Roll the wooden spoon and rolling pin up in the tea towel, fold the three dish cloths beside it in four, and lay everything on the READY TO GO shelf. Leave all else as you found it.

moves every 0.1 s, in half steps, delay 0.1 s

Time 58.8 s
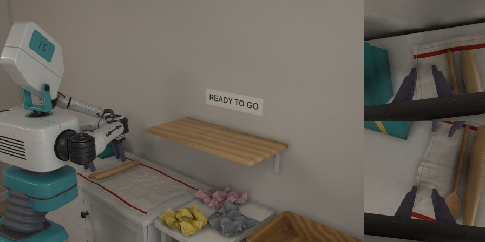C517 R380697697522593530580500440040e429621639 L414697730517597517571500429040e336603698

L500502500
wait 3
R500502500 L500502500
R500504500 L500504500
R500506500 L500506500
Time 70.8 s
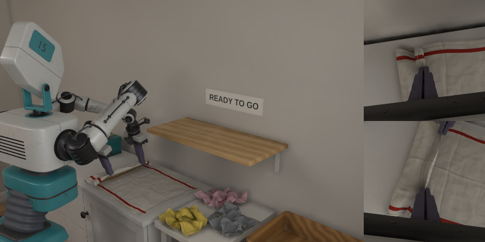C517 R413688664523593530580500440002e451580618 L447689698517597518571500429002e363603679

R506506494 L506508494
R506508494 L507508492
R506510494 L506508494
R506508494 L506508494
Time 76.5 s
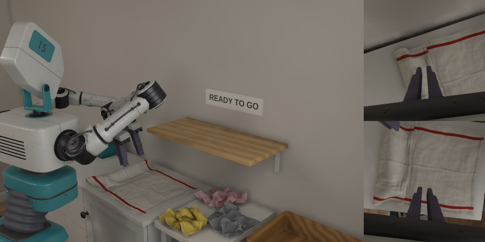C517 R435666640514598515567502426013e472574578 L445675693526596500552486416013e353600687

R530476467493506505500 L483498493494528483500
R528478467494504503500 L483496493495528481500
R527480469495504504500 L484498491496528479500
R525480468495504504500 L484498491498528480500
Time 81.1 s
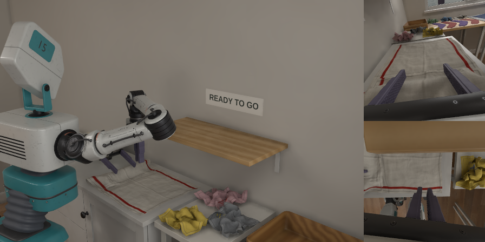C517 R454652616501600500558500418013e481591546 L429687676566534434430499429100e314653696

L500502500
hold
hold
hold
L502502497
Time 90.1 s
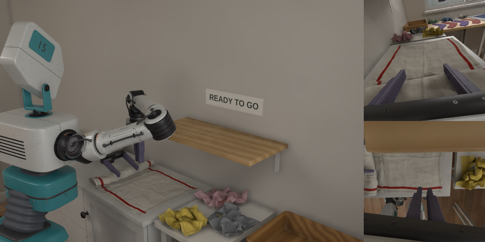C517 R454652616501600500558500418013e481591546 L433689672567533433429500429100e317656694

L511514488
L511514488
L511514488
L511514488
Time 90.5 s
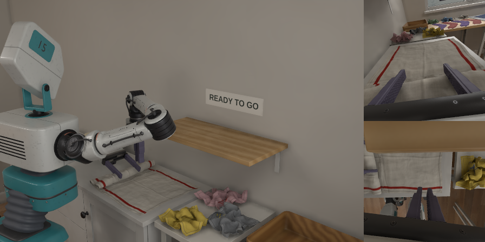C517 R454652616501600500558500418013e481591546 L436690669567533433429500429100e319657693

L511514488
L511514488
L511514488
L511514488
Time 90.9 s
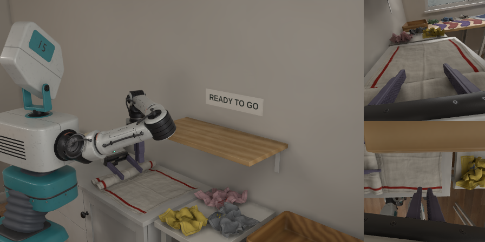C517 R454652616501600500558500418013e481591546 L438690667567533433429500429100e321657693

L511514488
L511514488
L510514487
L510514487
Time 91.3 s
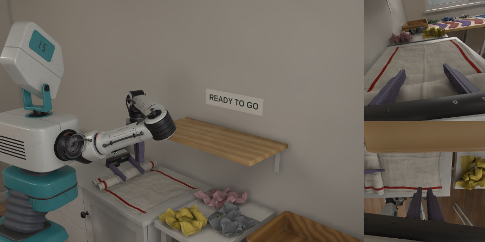C517 R454652616501600500558500418013e481591546 L441691664567533433429500429100e324658692

L510514487
L511512488
L511512488
L511512488
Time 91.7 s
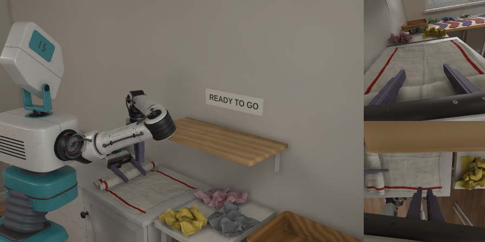C517 R454652616501600500558500418013e481591546 L444692661567534434430500429100e326658691

L511510488
L511510488
L511512488
L511512488
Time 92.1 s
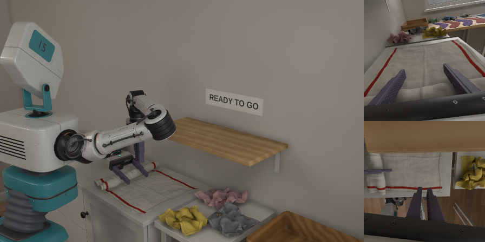C517 R454652616501600500558500418013e481591546 L446693659567534434429500429100e328659690

L511512488
L510510490
L511512488
L511512488
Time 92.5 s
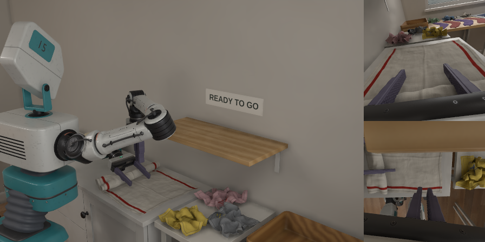C517 R454652616501600500558500418013e481591546 L449693656566534434429500429100e331659689

L511512488
L511510488
L511512488
L509510492
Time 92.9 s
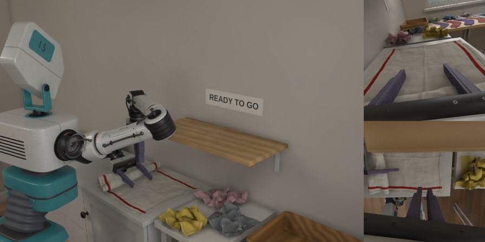C517 R454652616501600500558500418013e481591546 L451694654567534434429500429100e333659688

hold
L500508500
hold
hold
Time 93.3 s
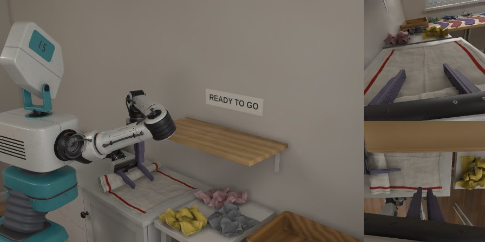C517 R454652616501600500558500418013e481591546 L453695652567534434429500429100e334660687

hold
hold
hold
L499494502
L496486502
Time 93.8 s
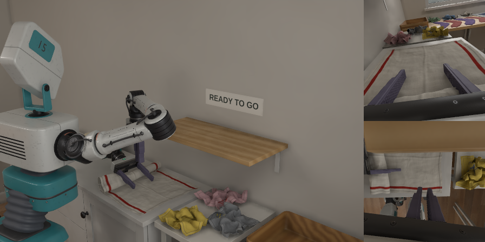C517 R454652616501600500558500418013e481591546 L453695652567535434429500429100e334659687

L495476504
L491468508
L482468515
L474472525
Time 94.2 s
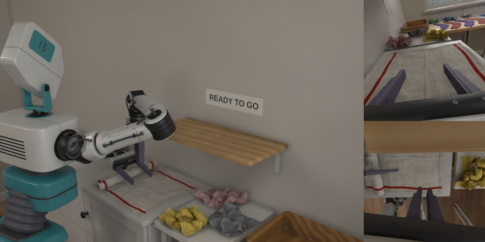C517 R454652616500600500558500418013e481591546 L451689654567534434430501429100e332658689

L470476529
L470482529
L473496526
L481510521
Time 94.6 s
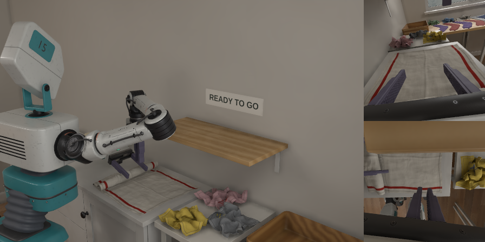C517 R454652616500600500558500418013e481591546 L445685660567534434430501429100e326655692

L486520513
L491522508
L495514504
hold
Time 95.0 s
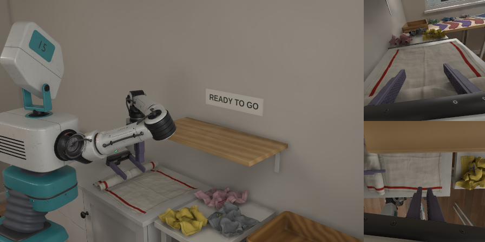C517 R454652616500600500558500418013e481591546 L442689663567534434429501429100e324657692

hold
L500502500
hold
L500504500
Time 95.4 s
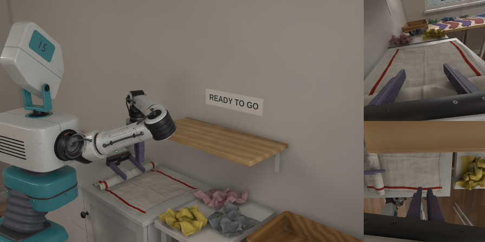C517 R454652616500600500558500418013e481591546 L442689663567534434429501429100e324657692

L500504500
L499504502
hold
L499502502
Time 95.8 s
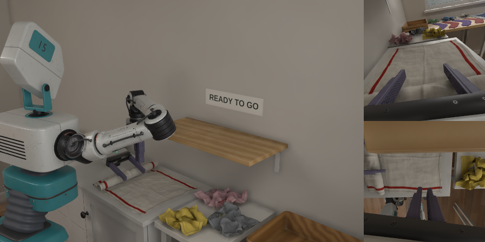C517 R454652616501600500558500418013e481591546 L442690663567534434429501429100e324657692

hold
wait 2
L500490500
L500480500
L496474502499500502500
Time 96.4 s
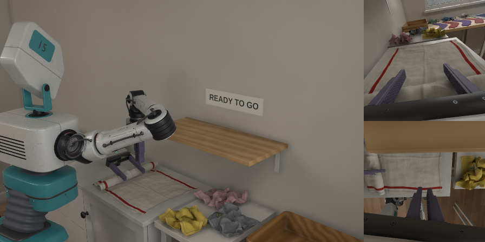C517 R454652616501600500558500418013e481591546 L442689663567534434429501429100e323657692

L492476507
L483482518
L475488527
L476502526
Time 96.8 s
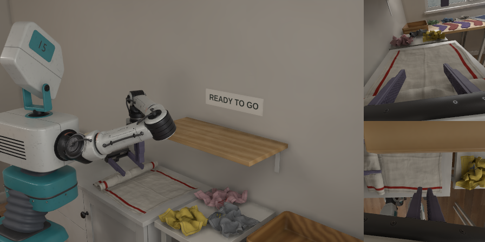C517 R454652616500600500558500418013e481591546 L440684665567534434429500429100e321655694

L481514517
L489522512
L493522508
L496514502
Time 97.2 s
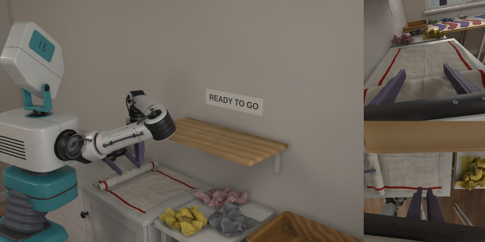C517 R454652616500600500558500418013e481591546 L435686670567534434429500429100e318655694

hold
L500504500
hold
hold
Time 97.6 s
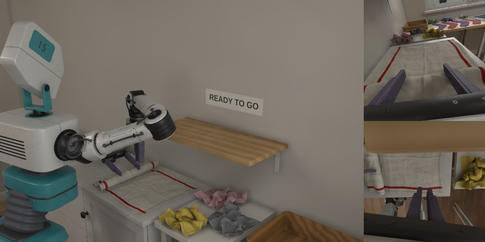C517 R454652616501600500558500418013e481591546 L435688670567534434429500429100e318656694

hold
L499506502
hold
hold
L497508501
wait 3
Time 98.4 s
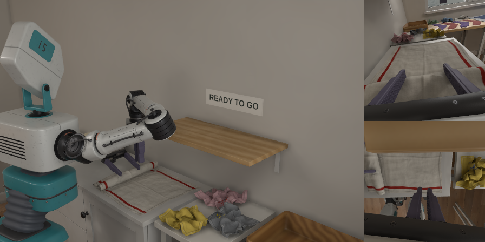C517 R454652616501600500558500418013e481591546 L435688670567533433430499429100e318656694

hold
L502508497
L508510491
L511512488
L512512486
L512514486
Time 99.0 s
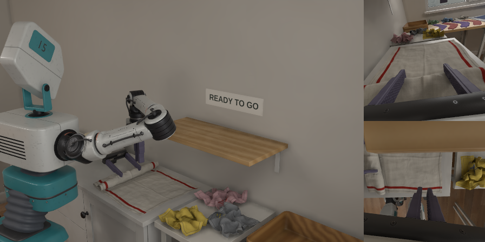C517 R454652616501600500558500418013e481591546 L437688668567533433430499429100e320657693

L512514486
L512514486
L512514486
L512514486503502499500
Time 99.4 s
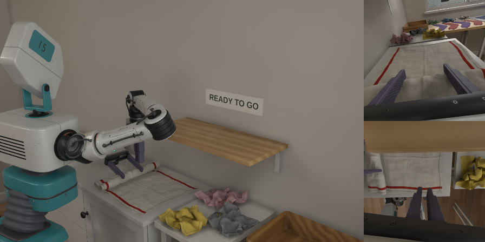C517 R454652616501600500558500418013e481591546 L439689666567533433430499429100e322657692

L512514486
L512514486
L512516484
L511516485
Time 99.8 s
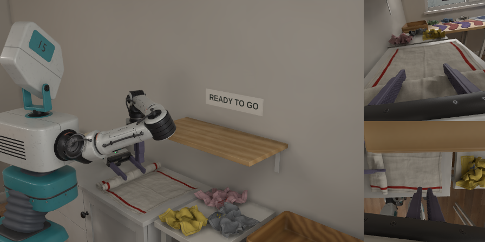C517 R454652616501600500558500418013e481591546 L443690663566533433429499429100e325658691

L511516485
L512516486
L513516485
L511514485
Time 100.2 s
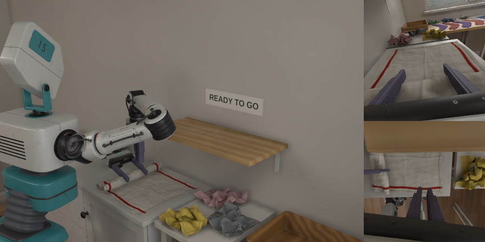C517 R454652616501600500558500418013e481591546 L446690660566533433429499430100e328658690

L511514485
L512514486
L512514486
L512512486
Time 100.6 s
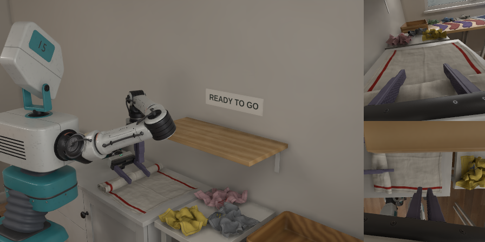C517 R454652616501600500558500418013e481591546 L448691657566533433429499430100e330659689

L512512486
L513514485
L513514485
L512514486
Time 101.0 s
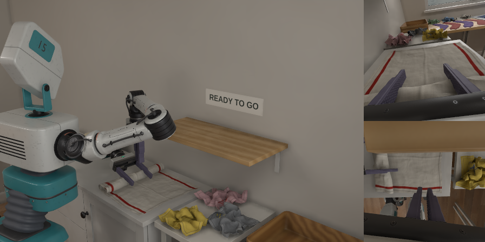C517 R454652616501600500558500418013e481591546 L451692654566534433429499430100e333659687

L512512486
L512514486
L512514486
L512512486
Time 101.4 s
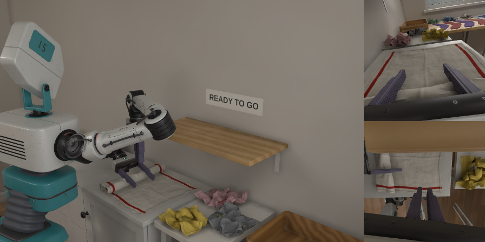C517 R454652616501600500558500418013e481591546 L455693651566534433429499430100e336660686

L512514486
L513514485
L512512486
L509512489
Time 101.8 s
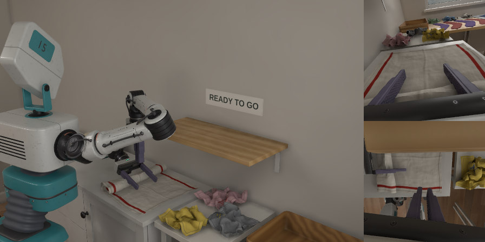C517 R454652616501600500558500418013e481591546 L457694648566534433429499430100e339660684

hold
hold
hold
hold
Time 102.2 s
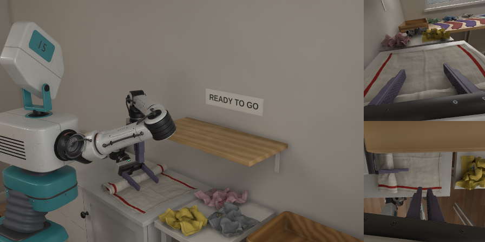C517 R454652616501600500558500418013e481591546 L459694646566534433429499429100e340660683

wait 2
L500500500501500498500
hold
L502494497
L503488495
L505484496501500498500
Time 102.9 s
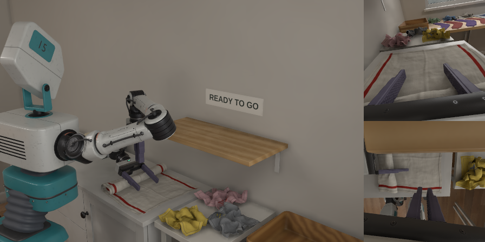C517 R454652616500600500558500418013e481591546 L459694646566534433429499429100e340660684

L505484496
L505484496501500498500
L505484496
L504486498
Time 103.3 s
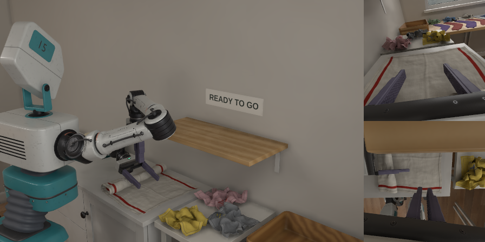C517 R454652616500600500558500418013e481591546 L460690645566534434429500429100e341659684

L502490497
hold
hold
hold
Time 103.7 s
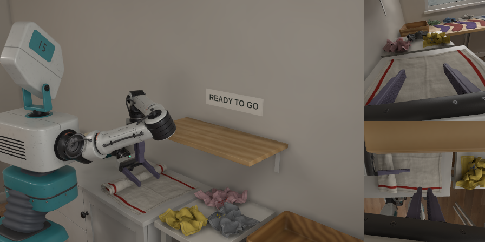C517 R454652616501600500558500418013e481591546 L460688644567534434429501429100e341658685

L493490508
L487478515
L478470522
L474468525
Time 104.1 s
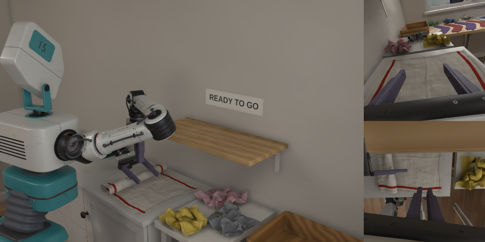C517 R454652616500600500558500418013e481591546 L458685646567534434429501429100e339657686

L473474526
L476482526
L477488524
L478492522500500500500
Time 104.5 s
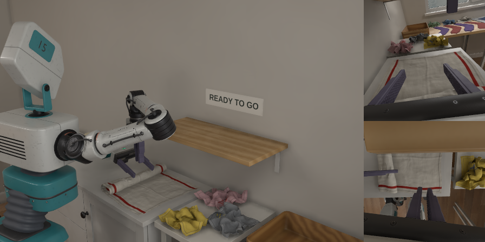C517 R454652616500600500558500418013e481591546 L453680652567534434429501429100e334654691

L479498520
L481506517
L485520514
L488530514
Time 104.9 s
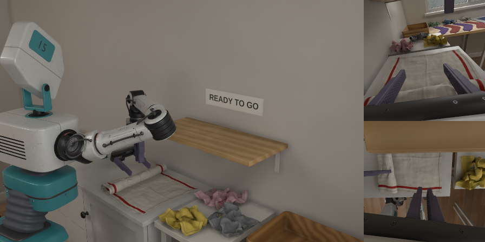C517 R454652616500600500558500418013e481591546 L449680656567534434429501429100e329654692

L490532510
L492528507
L495516504
hold
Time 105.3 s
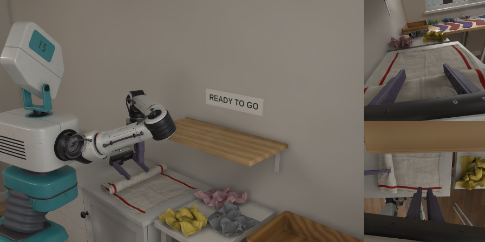C517 R454652616500600500558500418013e481591546 L446687658567534434429501429100e328657691

hold
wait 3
L500502500
hold
L500504500
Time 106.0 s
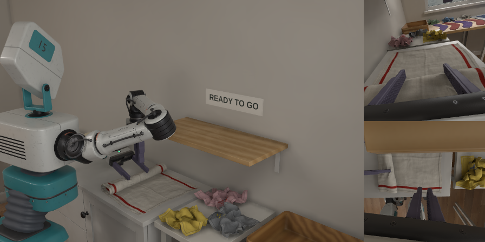C517 R454652616501600500558500418013e481591546 L446687658567534434429501429100e328657691

L499504502
L499504502
hold
L499504502
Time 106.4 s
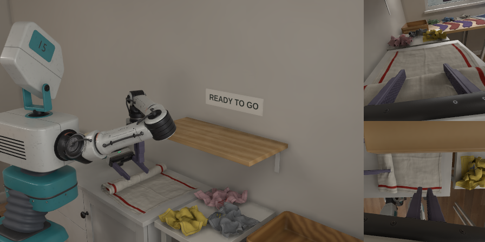C517 R454652616501600500558500418013e481591546 L446688659567534434429501429100e328658691

hold
hold
L500504500
hold
hold
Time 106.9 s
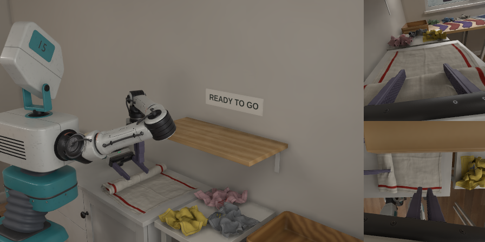C517 R454652616501600500558500418013e481591546 L446688659567534434429500429100e328658691

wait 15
L500504500
L505506496
L510510490
L514512487
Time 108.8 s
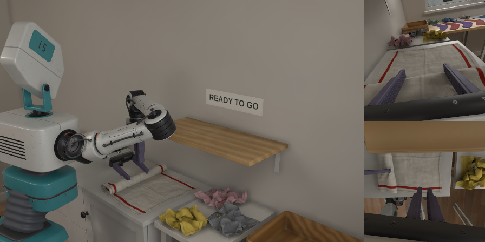C517 R454652616501600500558500418013e481591546 L447688658567534434429500429100e328658690

L514512487
L512512486
L512514486
L512514486502500501500
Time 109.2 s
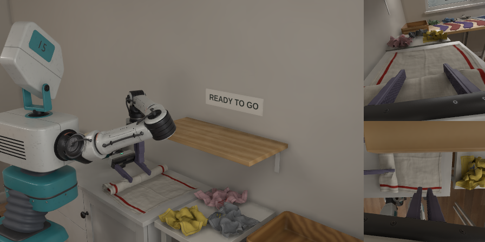C517 R454652616501600500558500418013e481591546 L450689655567533433429500429100e331658689

L512514486
L512514486
L513514485
L512516486
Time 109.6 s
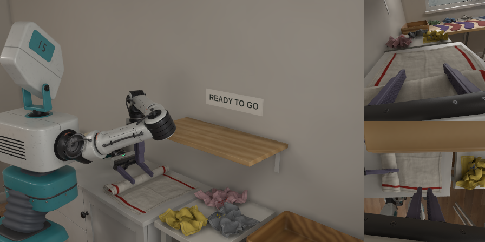C517 R454652616501600500558499418013e481591546 L453690652567533433430499429100e334659687

L512514486
L512514486
L512516486
L512514486
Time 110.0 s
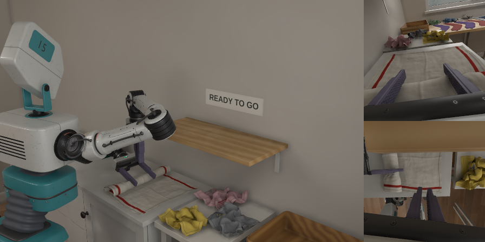C517 R454652616501600500558500418013e481591546 L456691649567533433429499429100e337659686

L512514486
L512516486
L513516485
L512514486
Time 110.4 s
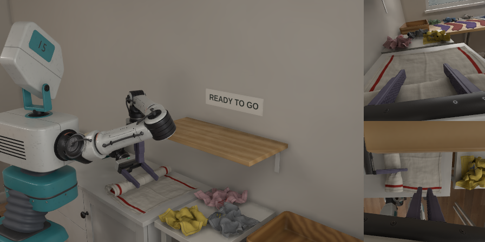C517 R454652616501600500558500418013e481591546 L459691646567534433429499429100e340659684

L512514486
L512514486
L512514486
L512514486
